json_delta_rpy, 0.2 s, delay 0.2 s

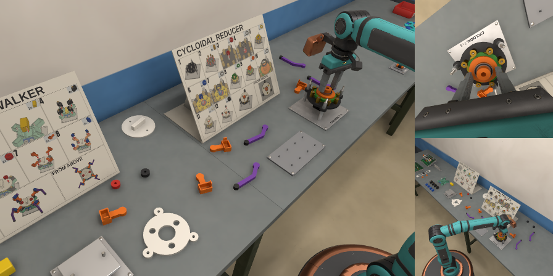R 620 -66 108, 0 0 -100, -7 100 0, 49. Base. Camera -38 772 741, 63 -36 -69, -43 -90 7

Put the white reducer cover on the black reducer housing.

{"arm": {"position": {"x": -8.5, "y": 32.5, "z": 11.7}, "rotation": {"roll": 0.0, "pitch": 0.1, "yaw": -0.5}}}
